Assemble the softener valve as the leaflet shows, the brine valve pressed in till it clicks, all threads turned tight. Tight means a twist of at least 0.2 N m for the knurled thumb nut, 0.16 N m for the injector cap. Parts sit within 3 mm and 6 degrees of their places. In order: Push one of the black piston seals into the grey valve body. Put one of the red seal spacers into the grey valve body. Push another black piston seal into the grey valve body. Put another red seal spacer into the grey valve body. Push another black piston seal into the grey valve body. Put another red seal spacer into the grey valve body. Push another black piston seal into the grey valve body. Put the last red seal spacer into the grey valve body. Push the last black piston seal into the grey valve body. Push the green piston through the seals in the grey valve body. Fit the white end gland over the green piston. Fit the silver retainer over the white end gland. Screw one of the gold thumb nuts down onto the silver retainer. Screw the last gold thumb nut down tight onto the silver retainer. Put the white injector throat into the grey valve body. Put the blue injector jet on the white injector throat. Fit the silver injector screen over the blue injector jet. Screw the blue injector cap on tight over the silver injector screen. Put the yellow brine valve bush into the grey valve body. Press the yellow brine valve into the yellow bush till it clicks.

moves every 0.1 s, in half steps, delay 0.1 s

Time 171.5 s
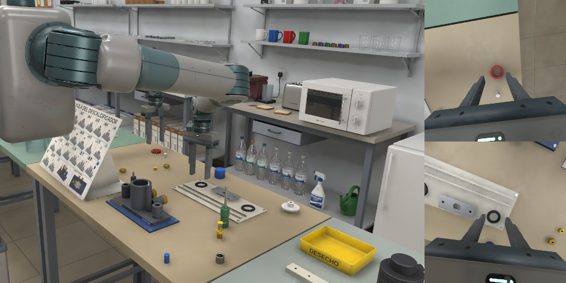C515 R492633600500600500418500557058e510534522 L437632696500600499574500567062e373532648

hold
R499498497
hold
hold
hold
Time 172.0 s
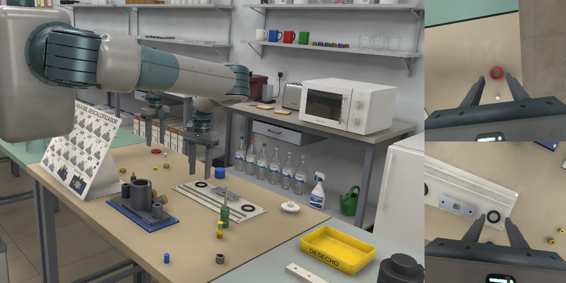C515 R492633600500600500418500557058e510534522 L438634696500600500574500567062e374534647

R500498496 L501496494
R502498494 L501494492
hold
R502498494
L500496496
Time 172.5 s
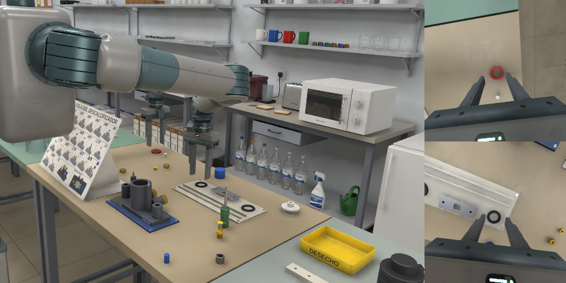C515 R492633600500600500418500557058e510534522 L438634695500600500574500567062e373534647

hold
hold
R503514499
R504528500
R506540501
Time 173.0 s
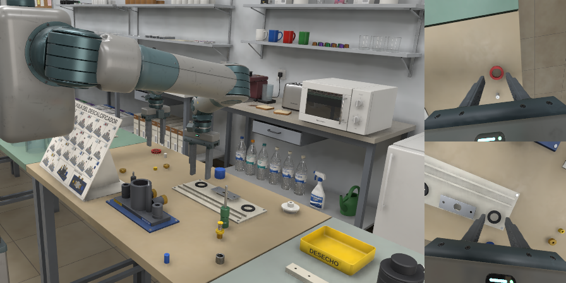C515 R492633600500600500418500557058e510534522 L438634695500600500574500567062e373534647

R506538501502500501500
R504532500
R501524498
R499514497
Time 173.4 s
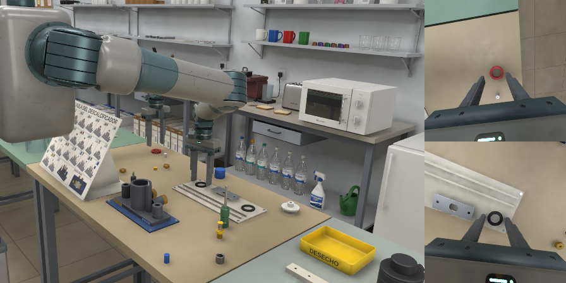C515 R493640600500600500418500557058e509539523 L438634695500600500574500567062e373534647

R499504497500500500500
hold
R501498498500500500462
hold
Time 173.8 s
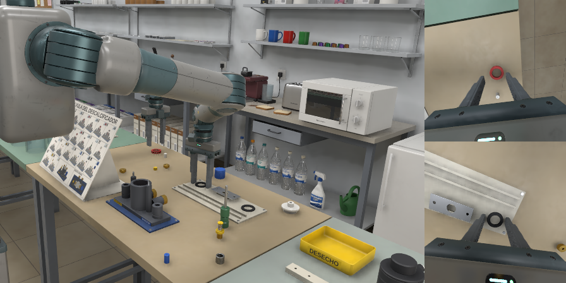C515 R493642600500600500418500557058e508540523 L438633695500600500574500567062e373534647

hold
hold
hold
hold
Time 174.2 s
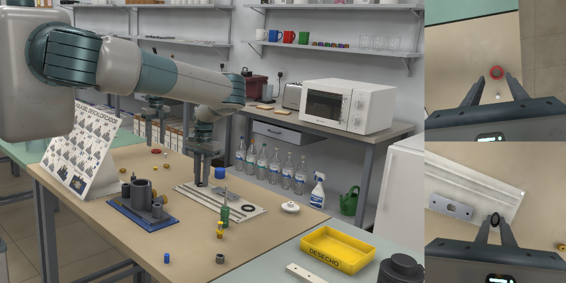C515 R493642600500600500418500557025e508540523 L438634695500600500574500567062e374534647

R498474495500498500500
R492450488500494500500
R478424471500482500500
R458416447500466500500
R440418422500452500500
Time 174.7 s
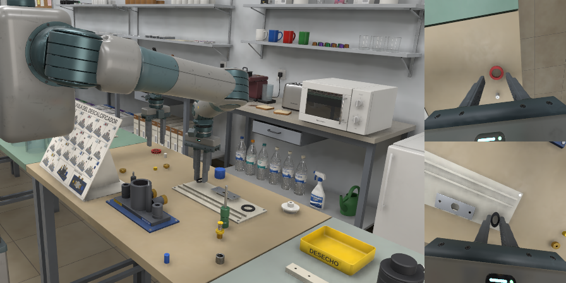C515 R492636599500600500416500554025e511536521 L438634695500600500574500567062e374534647

R427424407499440502500
R422432399499436502500
R418436397497432501500e525450467
R417442394497432501500e521450472
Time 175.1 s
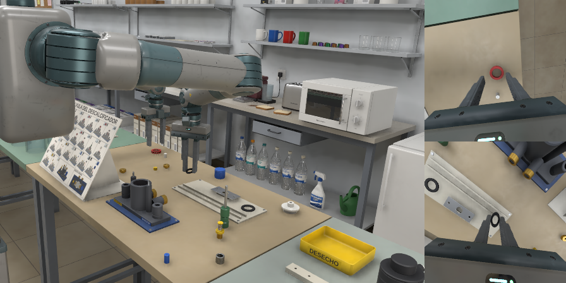C515 R481623585500600501403500525025e518526513 L438633695500600500574500567062e373534647

R415446394497430501500
R413450393497430501500
R413452393497428501500
R412458390497426501500
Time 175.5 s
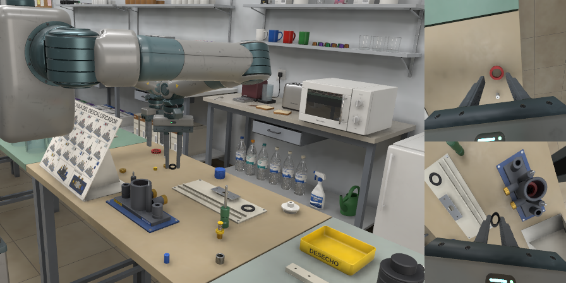C515 R467613568501600501401501485025e521518509 L438634695500600500574500567062e374534647

R414466391497428501500e499476502
R421482401497434501500e495482511
R434500417497446501500
R453522443499464502500
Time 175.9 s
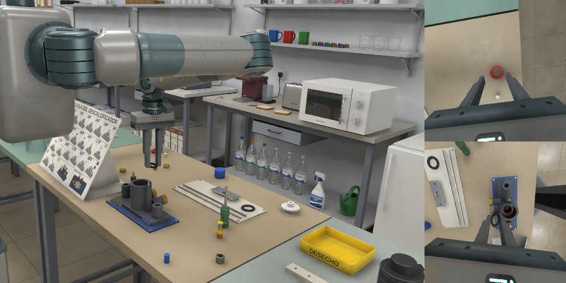C515 R453607551500600501416501446025e521513509 L438634695500600500574500567062e374534647

R472538464499480502500
R488532482
R497518492500496500500
R499504497500498500500
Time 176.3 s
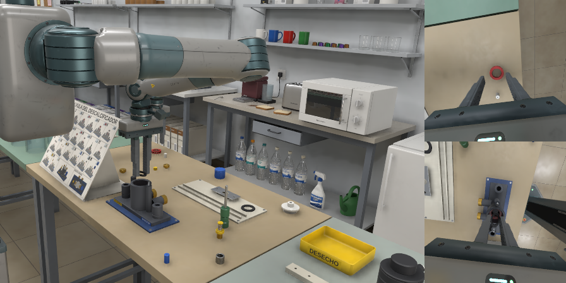C515 R447612543500600500426500433025e520517511 L438634695500600500574500567062e374534647

hold
hold
R499512497 L500512500
R499524497 L502526505499500502500
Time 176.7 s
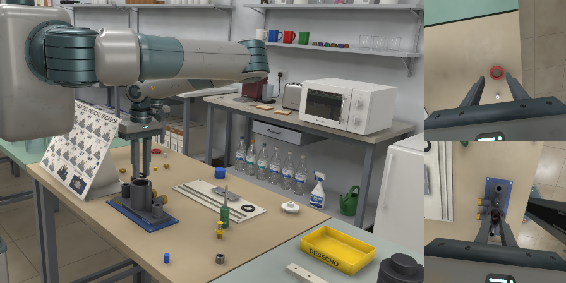C515 R447613543500600500426500432025e520518511 L438634695500600500574500567062e374534647

R499530497 L502538505
R499526497 L502536505
L499530502
L498520499
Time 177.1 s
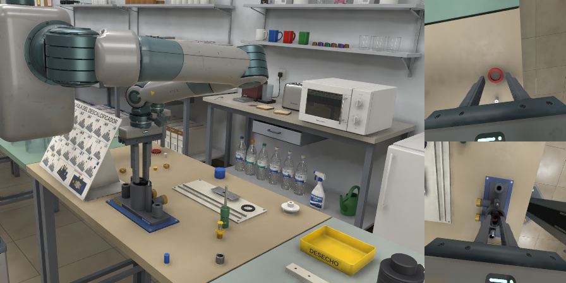C515 R447617543500600500426499432025e520521511 L438639697500600499574501567062e379539645

R499500497 L497510497
hold
hold
L500496496500500500477
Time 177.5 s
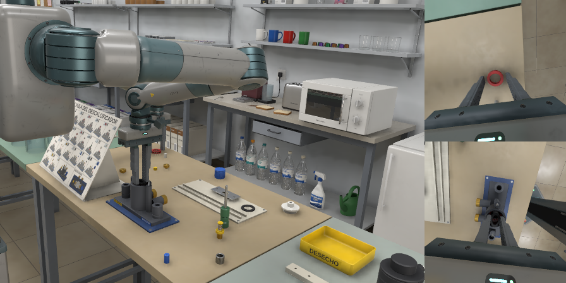C515 R446618543500600500426500432025e520522511 L438642697500600500574501567062e380541643

hold
hold
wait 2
L500496496501500498492
hold
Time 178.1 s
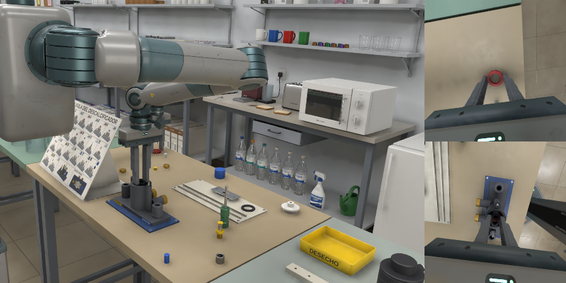C515 R446618543500600500426500432025e520522511 L438642697500600499574501567046e380541643

hold
hold
R499498497500500500525
hold
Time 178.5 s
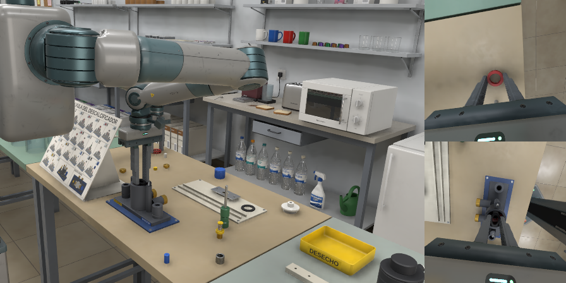C515 R446618543500600500426500432025e520522511 L438642697500600499574500567046e380541644

hold
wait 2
R500492496
R500488496500500500460
R500486496500500500460
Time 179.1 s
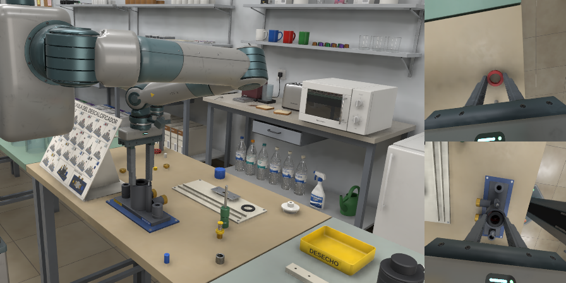C515 R446618543500600500426499432050e520522511 L438642697500600500574500567046e380541644

R501492498500500500462
hold
R501500498
R499512497e499502502
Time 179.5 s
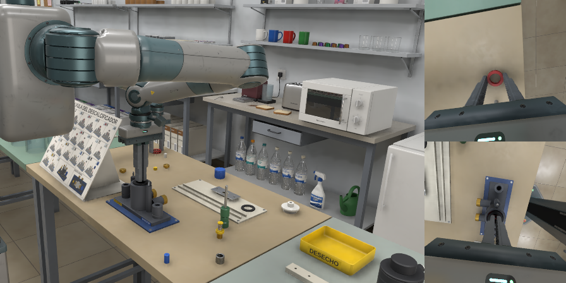C515 R447616543500600500426499432006e520521511 L438642697500600500574500567046e380541644

R499524497e497518501
R499534497e497524501
R500538496
R500540496
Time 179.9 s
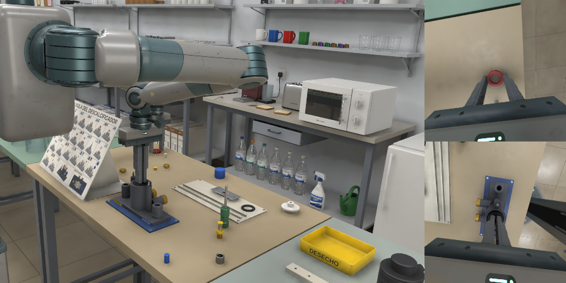C515 R447618543500600500426500432006e520522511 L438642697500600500574500567046e380541644

hold
hold
hold
L497496497502500501500
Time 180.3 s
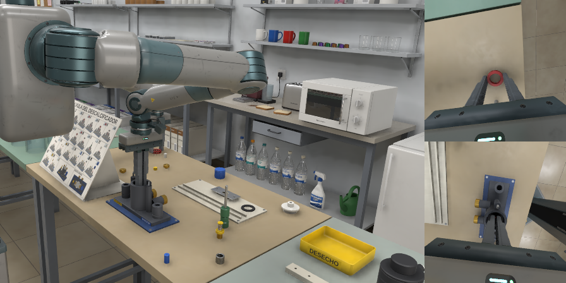C515 R447622543499600500426499432005e519525511 L438642697500600499574500567046e380541643

hold
hold
R499514497 L500496496
R499522497
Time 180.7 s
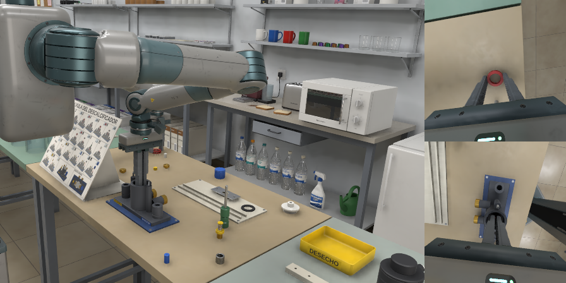C515 R447622543500600500426499432005e519525511 L438642697500600500574500567046e380541644

R499530497
R499534497
R499534497
R499530497
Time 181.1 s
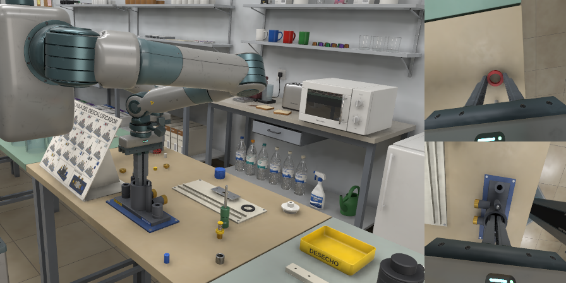C515 R447624543500600500426500432005e519527511 L438642697500600500574500567046e380541644

R499524497
hold
hold
hold
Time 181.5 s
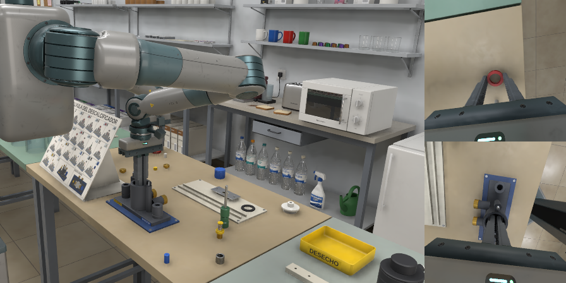C515 R447625543500600500426500432005e519528511 L438642697500600500574500567046e380541643

R499498497 L500474496
R499470497e504472500 L501450487
R499436497e508450497 L501430463
R503408497500502500500e509422495 L501428433
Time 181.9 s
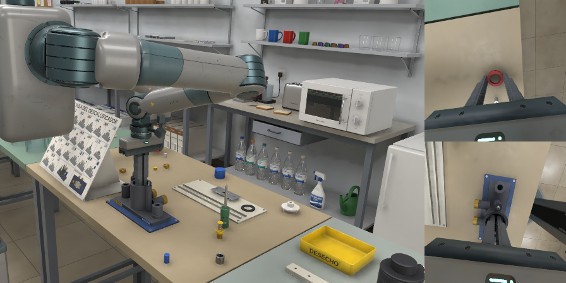C515 R447624544500600499426499432006e519527511 L439638696500600500574500567046e378539645

R521408496500510500500 L501434398
R546426500500522500500 L504440380e455440518
R583454505500538500500 L505448367
R613478510500552500500 L509452364
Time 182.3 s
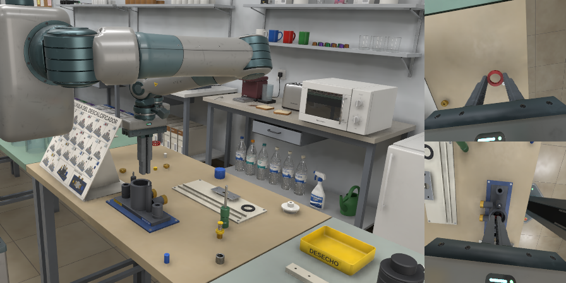C515 R451609544500600500421500438006e522515508 L439627680500600501574499567046e367527650

R633498514500560500500 L509454364
R640510515501562498540e538502403 L506452365
R638520514501564498540 L506452365
R638524514501564498540 L506452365
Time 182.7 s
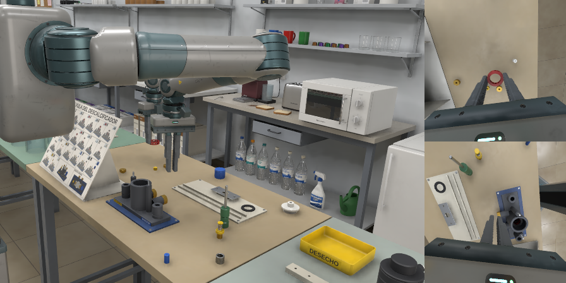C515 R473609547499600500405499469026e529513492 L441619658500600501574499567046e362520651

R638528514501564498517e520516434 L506452365
R638530514501562498500e512516451 L508452366
R638534514501562498500e509518460 L508452366
R636538513501560498500 L508454366
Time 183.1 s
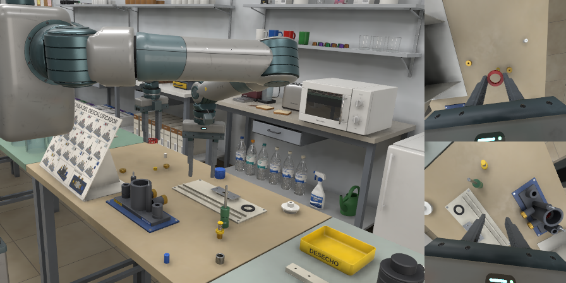C515 R497614549499600500400499506058e532515480 L442611636500600501574499567046e363514651

R633540514501560498500 L507452368
R631544515501560498500 L505454367e558472486
R620552515501556498500 L505456367
R604560512501548498500 L506462365
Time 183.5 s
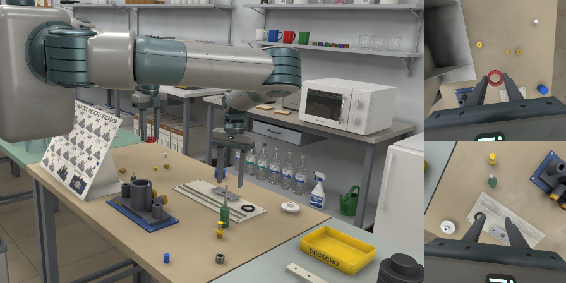C515 R520621552499600499409499541058e533520475 L443603613500600501574499567046e370510650

R569564508501532498500 L505474363
R537560505 L506484361
R513542501501506498500 L506494361e599502462
R502520501e496510514 L506500361e607504455
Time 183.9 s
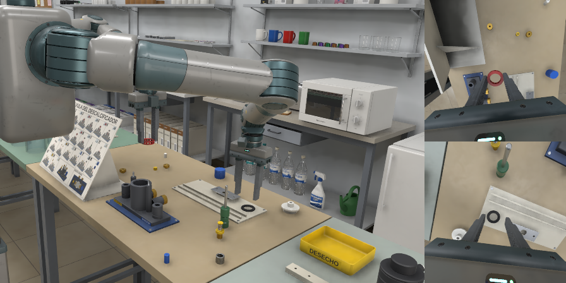C515 R532632553499600500418499557058e533527476 L445599590500600501574500567046e383507646

L506506361e610510447
L506510361e610518441
L506516361e613526431
L504518365498498499500e609528425
